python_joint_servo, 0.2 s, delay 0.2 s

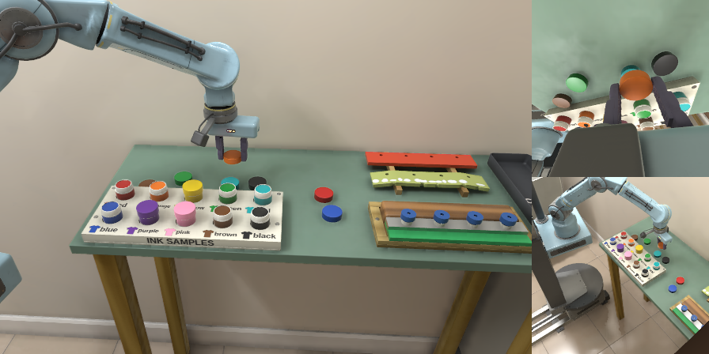R joints 51 44 2 75 -21 72 -75, 454 -471 72, 1 0 -100, 9 -100 1, 39. Torso joints 456. Base. Camera -274 -748 535, 80 20 -56, 24 -97 0
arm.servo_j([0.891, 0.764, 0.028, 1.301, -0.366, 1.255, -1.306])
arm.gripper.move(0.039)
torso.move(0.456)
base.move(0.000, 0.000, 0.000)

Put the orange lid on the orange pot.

arm.servo_j([0.913, 0.547, 0.034, 1.658, -0.313, 1.091, -1.264])
arm.gripper.move(0.036)
